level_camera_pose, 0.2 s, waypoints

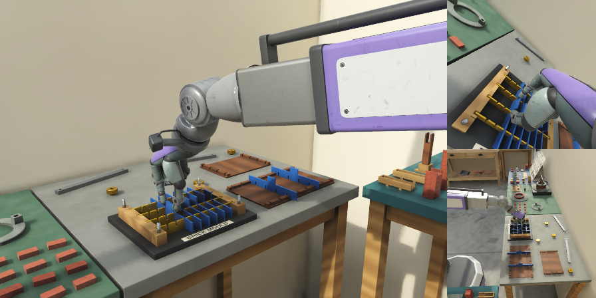R -106 291 675, 2 100 2, -63 0 78, 12, tips 15 24 122, 15 69 123, 7 33 74, -7 29 67, -17 30 59. Base. Camera 337, 0 27 96, 100 1 0
R473573419502600502437500578012t500500500i500500500m500500500r500500500l500500500 B500500500

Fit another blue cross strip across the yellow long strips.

R474571419502600502437500578014t500499500i500502500m499502510r499502507l500501506
